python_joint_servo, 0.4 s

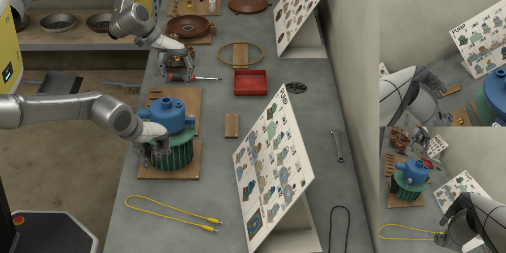R joints 94 90 -105 123 94 -30 4, 582 -328 225, 0 0 -100, 71 70 0, 9, tips 16 32 134, 17 69 136, 7 47 81, -11 44 71. L joints 91 55 -98 128 45 -73 117, 612 93 211, 4 -11 -99, -99 -17 -2, 41, tips 14 -21 134, 25 -82 135, 7 -77 135, -10 -44 71. Torso joints 723. Base. Camera 798 -1569 1246, -7 80 -59, 100 6 -4
right.servo_j([1.646, 1.577, -1.838, 2.150, 1.640, -0.520, 0.071])
right.gripper.move(0.009)
right.move_thumb(0.016, 0.032, 0.134)
right.move_index(0.017, 0.069, 0.136)
right.move_middle(0.007, 0.047, 0.081)
right.move_ring(-0.011, 0.044, 0.071)
left.servo_j([1.585, 0.962, -1.715, 2.239, 0.777, -1.270, 2.049])
left.gripper.move(0.041)
left.move_thumb(0.014, -0.021, 0.134)
left.move_index(0.025, -0.082, 0.135)
left.move_middle(0.007, -0.077, 0.135)
left.move_ring(-0.010, -0.044, 0.071)
torso.move(0.723)
base.move(0.000, 0.000, 0.000)

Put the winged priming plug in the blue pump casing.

right.servo_j([1.649, 1.578, -1.836, 2.151, 1.644, -0.523, 0.070])
right.move_thumb(0.015, 0.033, 0.134)
right.move_index(0.016, 0.069, 0.136)
right.move_ring(-0.011, 0.044, 0.070)
left.servo_j([1.489, 0.939, -1.776, 2.165, 0.644, -1.168, 1.940])
left.gripper.move(0.020)
left.move_thumb(0.015, -0.033, 0.134)
left.move_index(0.025, -0.070, 0.136)
left.move_middle(0.007, -0.068, 0.135)
torso.move(0.722)
